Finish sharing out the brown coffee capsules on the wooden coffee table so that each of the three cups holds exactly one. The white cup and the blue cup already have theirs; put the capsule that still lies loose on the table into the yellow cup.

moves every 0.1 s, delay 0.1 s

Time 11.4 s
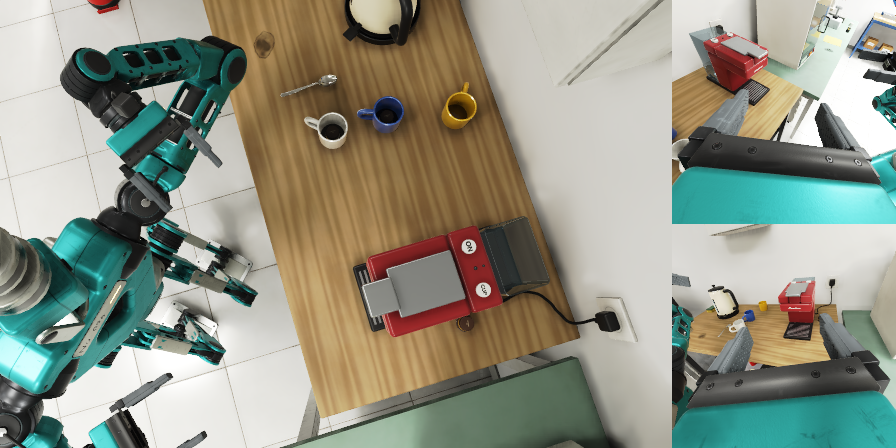C582 R442701212583511555556495417094e396756141 L445691296563536431426502433094e444729366

hold
L509505496500502500500
L523513489501506501494
L535520482502508502500
L540522478502508502489
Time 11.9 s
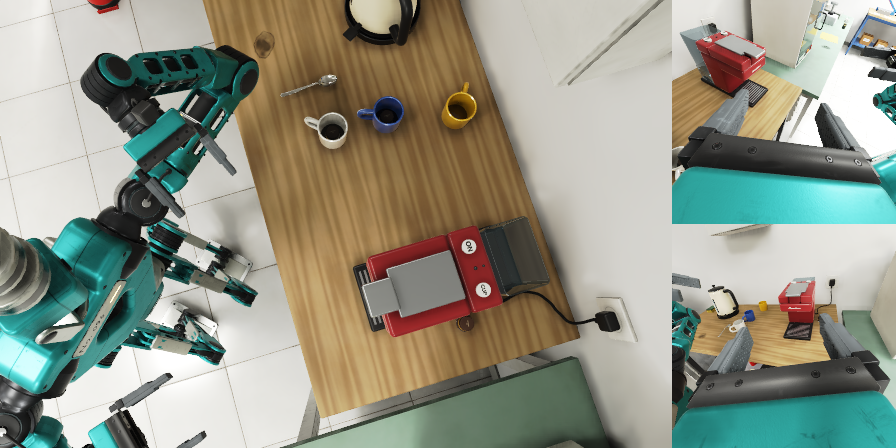C582 R442701212583511555556495417094e396756141 L454697291557538427421502439088e454736360

L539522475501506501500
L539522472501504501494
L538522469502502501500
L536521467501500501494
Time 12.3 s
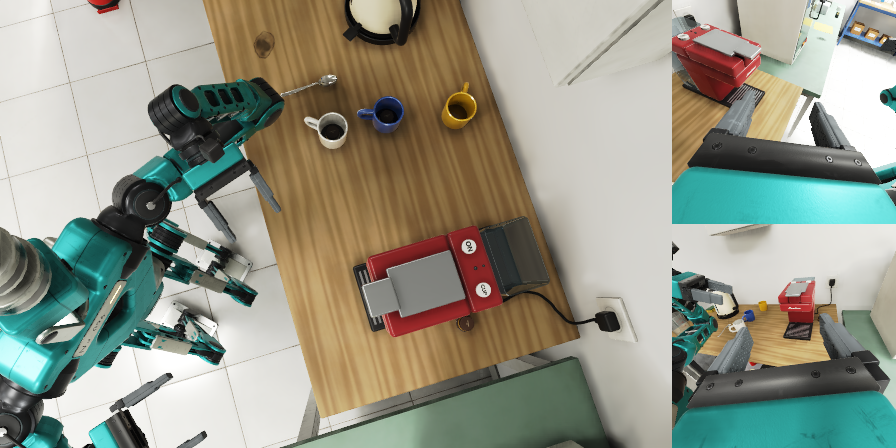C582 R442701212583511555555495417094e396756141 L472706279551541424417501445077e462749351

L534520465501497500500
L532520463501495500495
L529520462501492501500e510491493
L527519462501490501500e524496474
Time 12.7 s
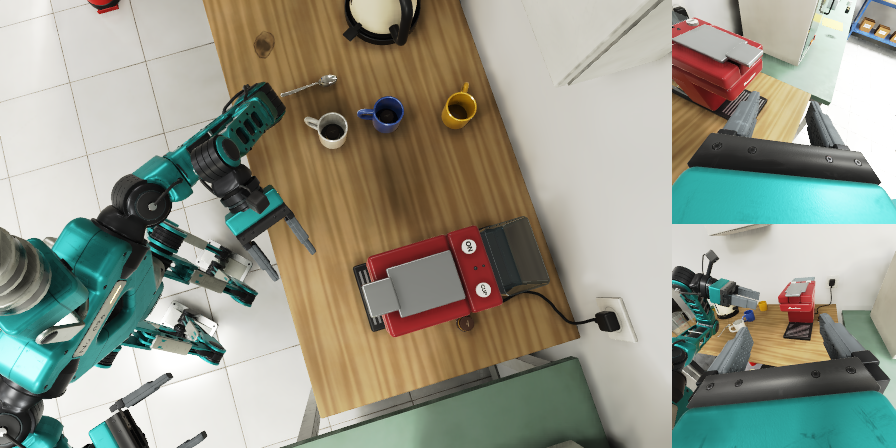C582 R442701212583511555555495417094e396756141 L486716262555543429421501439066e463748349

L526519460501488501494e530500462
L525521459501486502500e530501454
L524522460501484502495e527503447
L523523460501483502500
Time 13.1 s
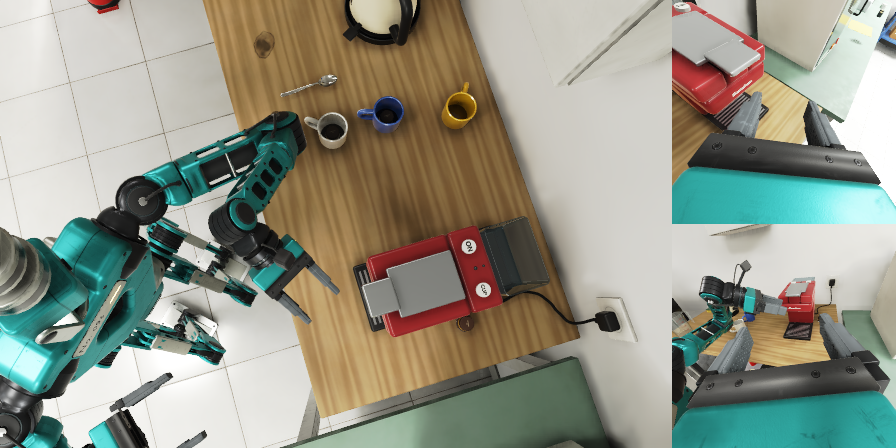C582 R442701212583511555555495417094e396756141 L497725245567546442434501425055e476749329

L522524461502482502497e518498449
L522524463502481503500e514487456
L524524466501481504500e511480464
L526526469501481504500e508477467
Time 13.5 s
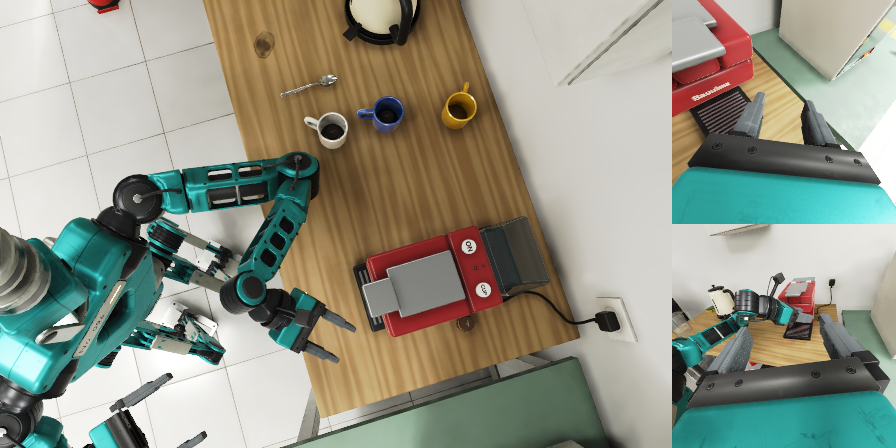C582 R442701212583511555555495417094e396756141 L506736228578551463457500410052e483745309

L529527472501481503500e505478467
L532527475501482503500e503479469
L537527479500482502500e501479468
Re501499500 L542526485500481501500e499479470
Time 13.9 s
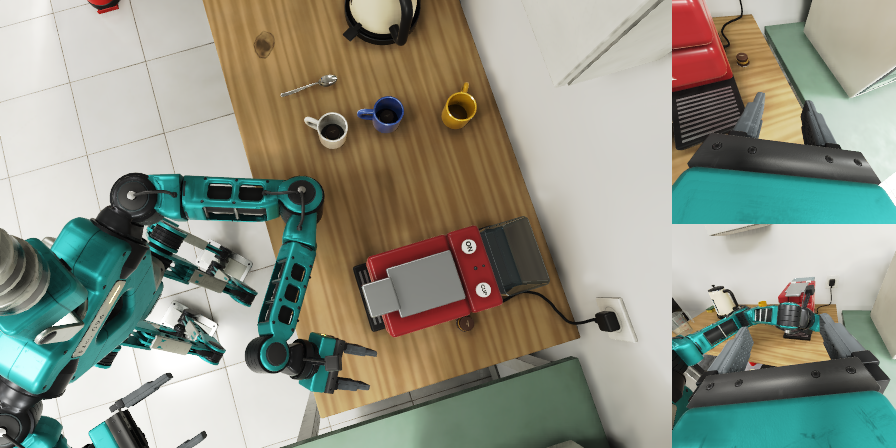C582 R442701212583511555555495417094e396756141 L520748216582555487483501401052e484736294

L545525492499481500500e497481473
L548523500499482498500e496489474
L549522510500482495500e496500476
Re500500499 L548521518500482494500e496502480
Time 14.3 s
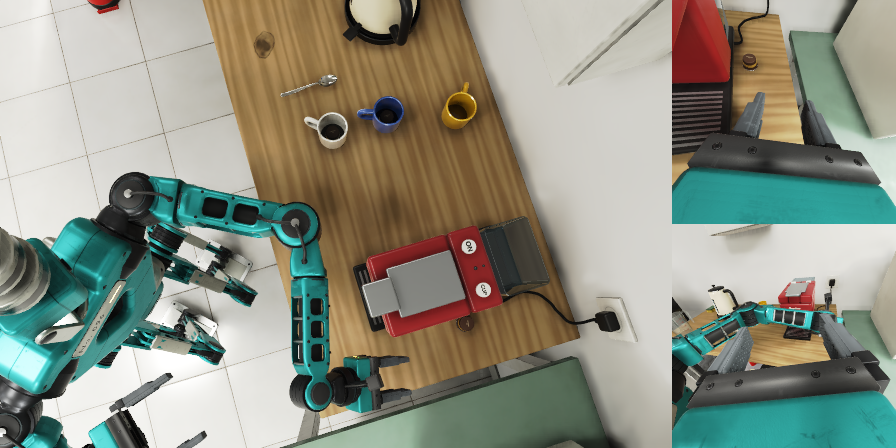C582 R442701212583511555555495417094e396756141 L540759215584553510511501401052e482731282

L544520524500483493500e496499481
Re499500500 L541518529501483492500e495501483
Re500499500 L535516530501485493500e495503484
L527512526501489495500e496505489
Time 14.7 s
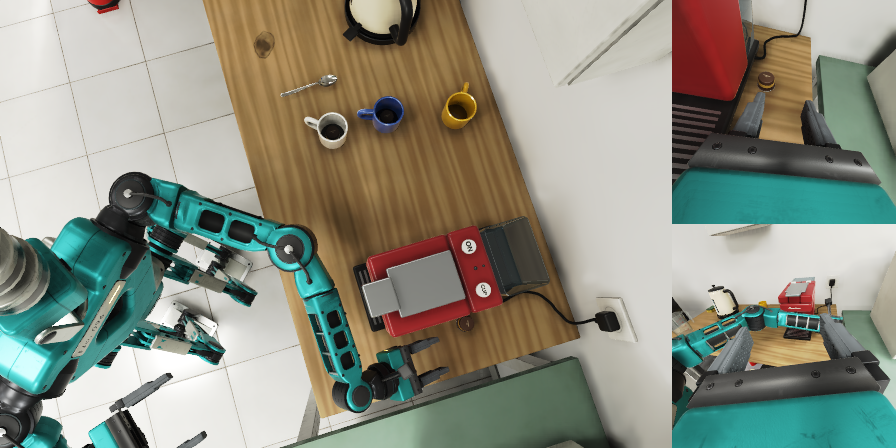C582 R442701212583511555555495417094e396756141 L558768226584544532535501406052e480732274

L517506518501493496500
L507503509500496498500
hold
hold
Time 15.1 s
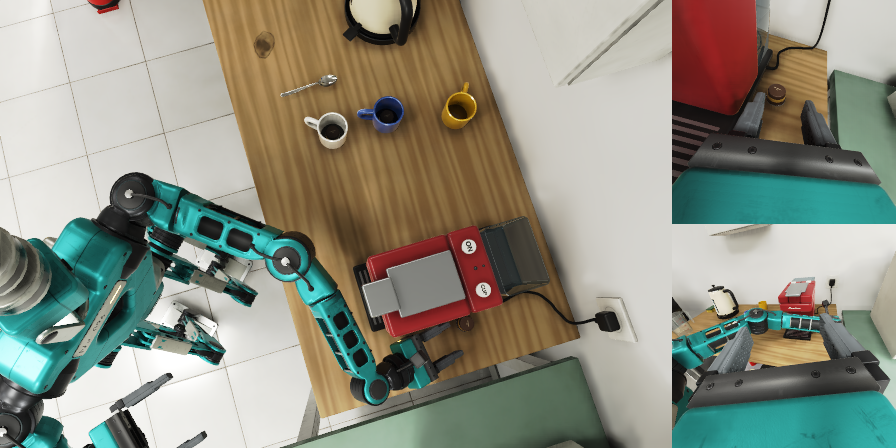C582 R442701212583511555556495417094e396756141 L562770230583541538541500409052e479734272

hold
L506503505501499499494
L511507510502497497500
L515509513502496496500e495507488
Re501501501 L516507512502496496500e492508483
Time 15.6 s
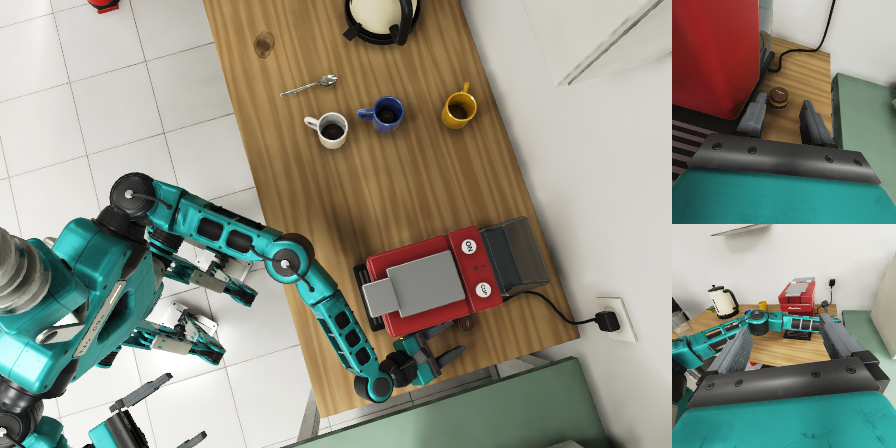C582 R442701212583511555556495417094e396756141 L565772233583538541544500410046e478736269

L514504510502497497500
L512503507
L510501506
L506502504
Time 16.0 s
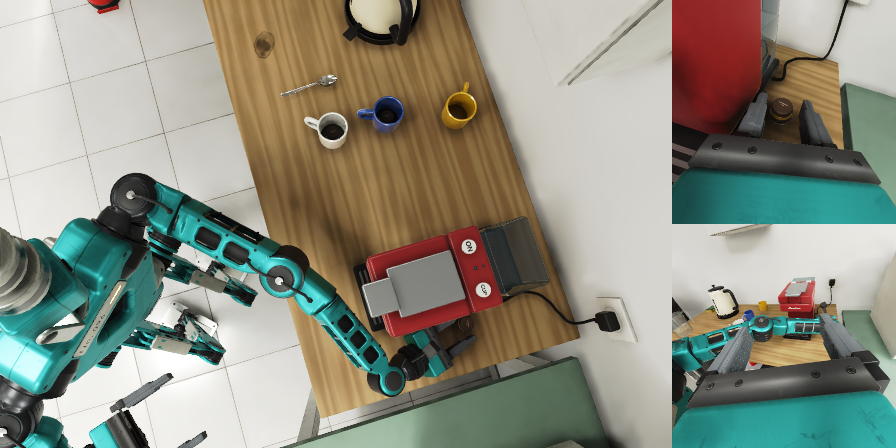C582 R442700212583511555556495417094e396756141 L572773238583534545547501412046e475740264

L504501502
hold
hold
L500500500500500500460
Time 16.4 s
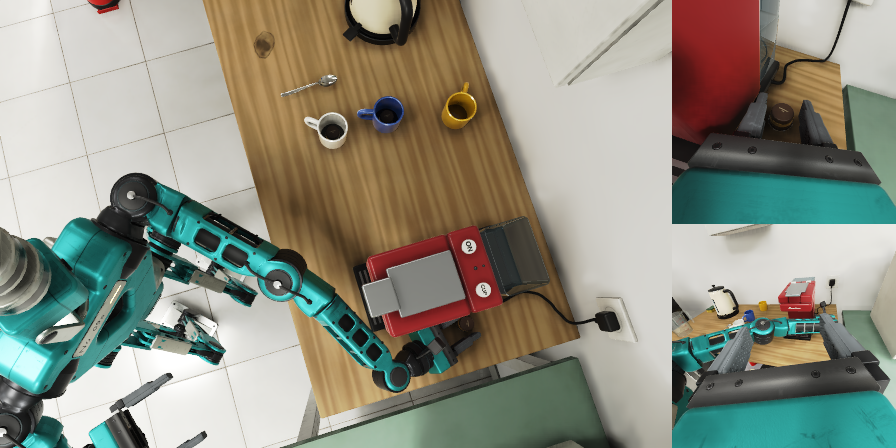C582 R442701212583511555556495417094e396756141 L573774238583534545547501412046e475740263

L500500501500500500460
L500500500500500500460
L500499500500500500460
L500500500500500500464
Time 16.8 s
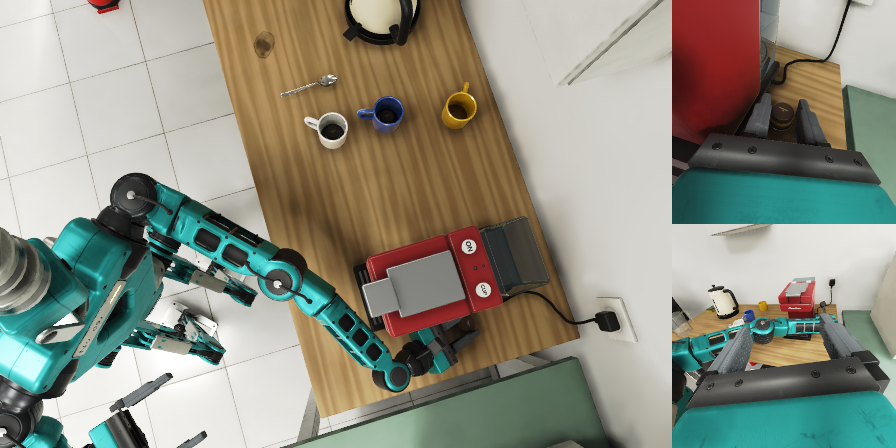C582 R442701212583511555556495417094e396756141 L573774238583534545547501412035e475740263

L500500500
hold
hold
hold
L495496495
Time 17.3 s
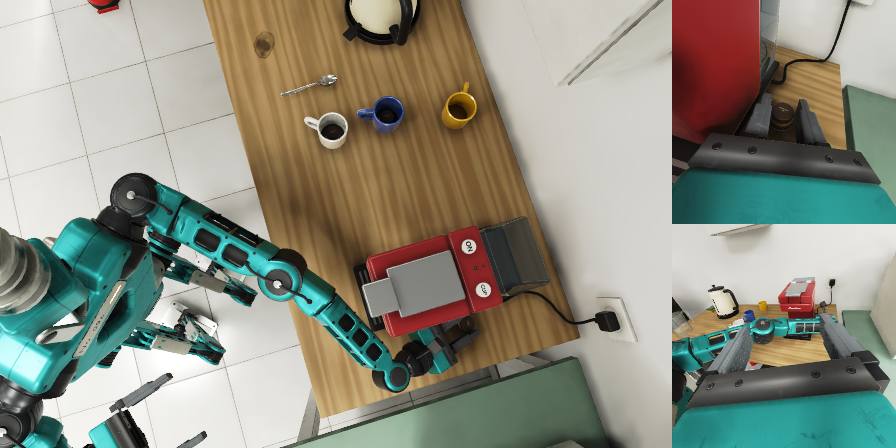C582 R442701212583511555556495417094e396756141 L573774238583534545547501412035e475740263

L489491490499499501500
L483487485
L477485481499500502500
L470482477499502502500
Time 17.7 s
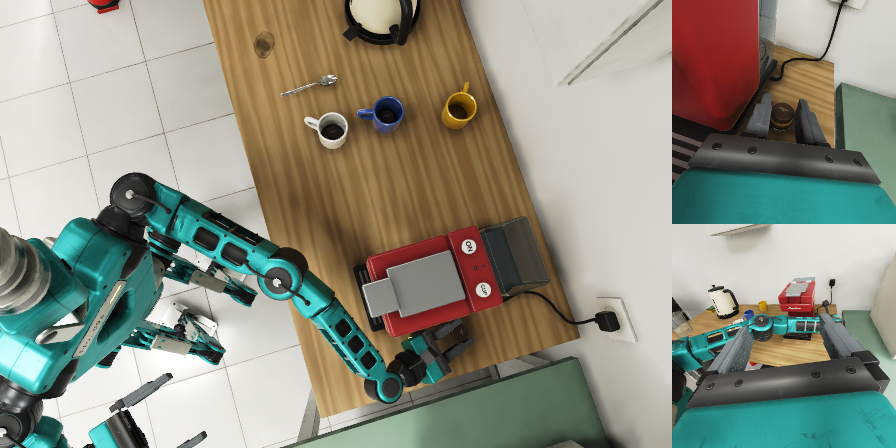C582 R442701212583511555556495417094e396756141 L566769232582536544547500412035e476735264

L464480474498505503500
L459481475498507504500
L456483480499509504500
L453487488499510504500
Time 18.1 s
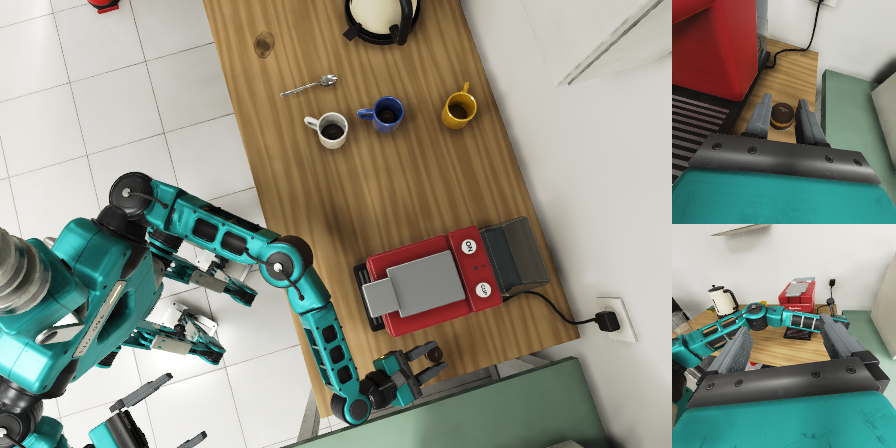C582 R442701212583511555556495417094e396756141 L548760221585541534537500407035e479725271

L451490497498511505500
L452493510498511506500
L455496521498509507500
L460500531499507507500
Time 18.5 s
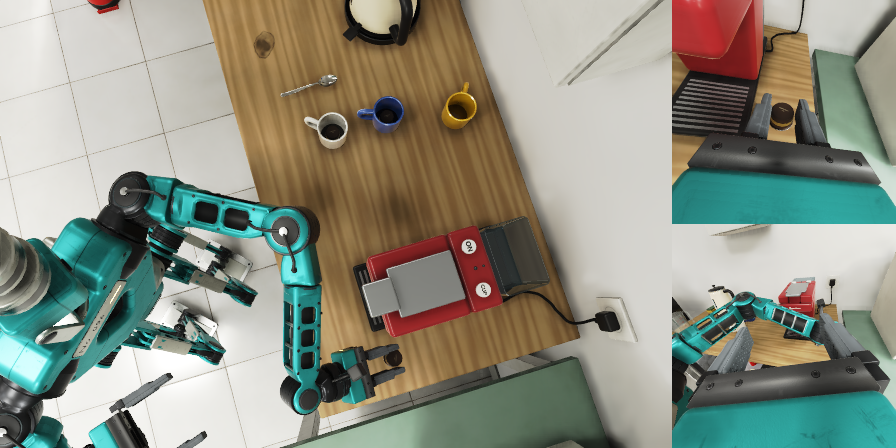C582 R442701212583511555556495417094e396756141 L527757225586548519522500402035e482719287

L466501538499505507500
L472502543499503507500
L477503547499501506500e496496547
L483503550499500506500
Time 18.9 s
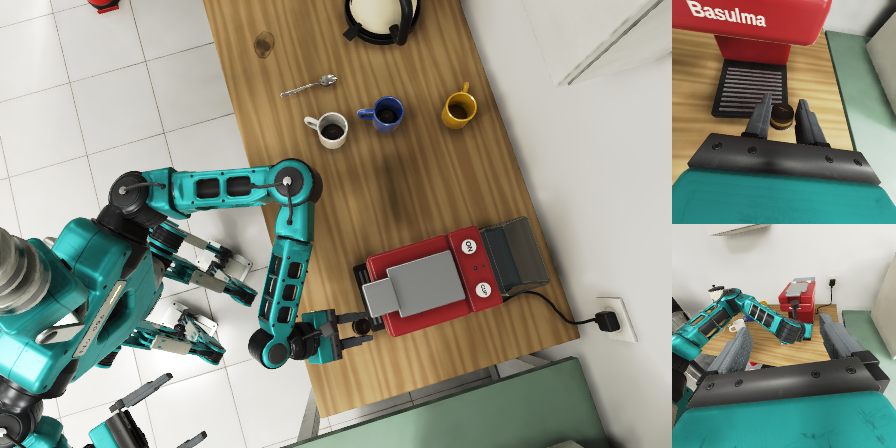C582 R442701212583511555556495417094e396756141 L514757243582556513516500401035e482717308

L487503552500499506500
L492503553500498505500
L496502554499497504500
L501500554499496504500
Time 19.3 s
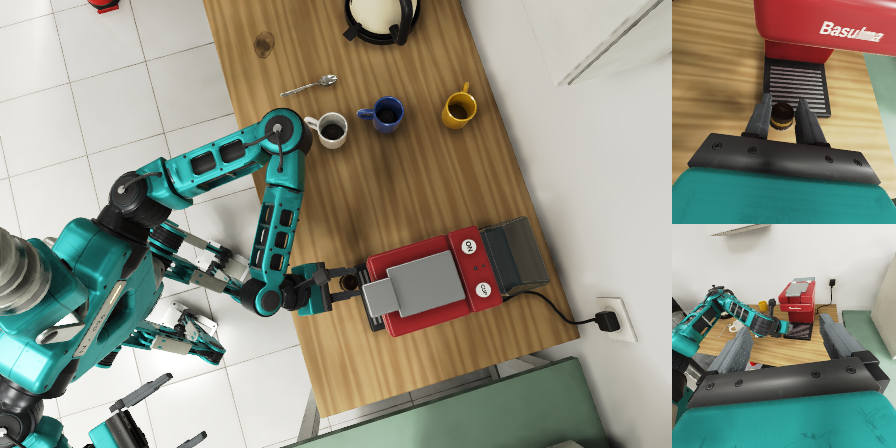C582 R442701212583511555556495417094e396756141 L510758266577562514518499402035e475720332

L506499553500496504500
L510499552500496503500
L513497551500496502500
L517496550500496501500
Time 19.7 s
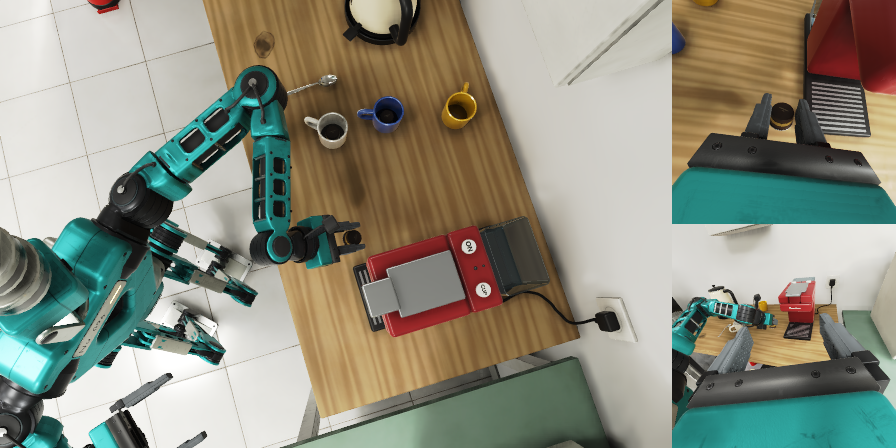C582 R442701212583511555556495417094e396756141 L514757289573566518523500403035e462726352

L521495549500497500500
L525494547500497499500
L527493545500497499500
L530493543501498498500
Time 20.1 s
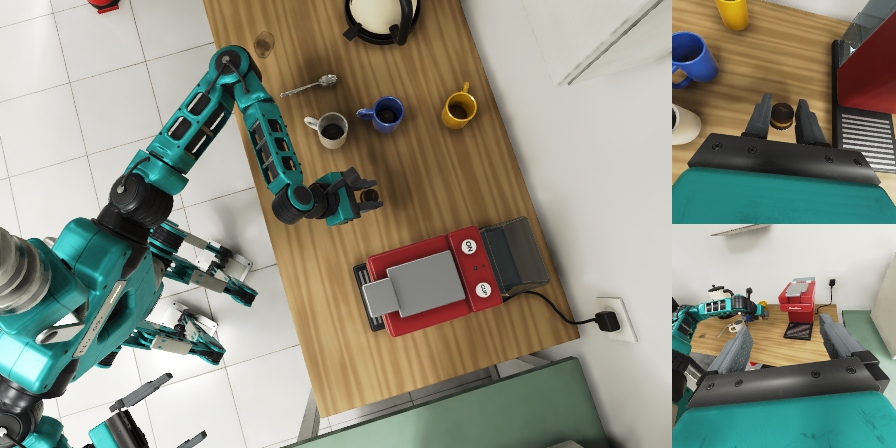C582 R442701212583511555556495417094e396756141 L524755310573566521528500404035e450731362

L532493541501498497500
L534493540
L535493539501499497500
L537493537501499496500
